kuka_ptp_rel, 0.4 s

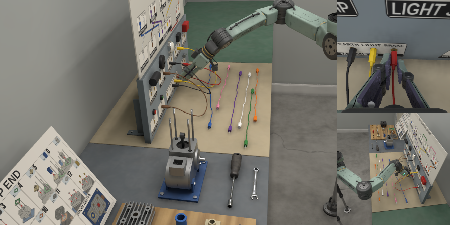R joints 58 97 -93 111 57 -60 64, 861 -19 60, 69 1 -73, 2 -100 0, 12. Torso joints 608. Base. Camera 513 1501 812, 24 -82 -52, -97 -23 -8

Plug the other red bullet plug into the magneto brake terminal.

PTP_REL {A1 -1.07, A2 -0.35, A3 -0.06, A4 -1.87, A5 0.23, A6 0.28, A7 -0.89}
GRIP(0.0)
